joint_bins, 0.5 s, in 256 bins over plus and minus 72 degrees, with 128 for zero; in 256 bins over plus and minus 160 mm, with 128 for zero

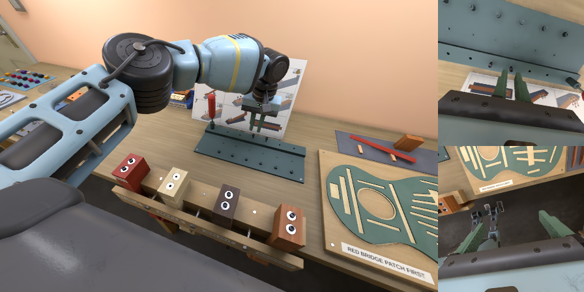R joints 39 114 23 126 131 -102 43, 291 -365 302, 0 0 -100, 0 -100 0, 110. L joints 127 3 -114 50 114 -80 44, 631 51 75, -1 1 -100, 0 100 1, 15. Torso joints 406. Base. Head 20 48. Camera 188 27 449, 63 23 -74, 34 -94 0

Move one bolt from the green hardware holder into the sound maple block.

128 128 128 128 128 128 128 255 125 128 128 127 126 130 128 36 128 128 128 128 128 128
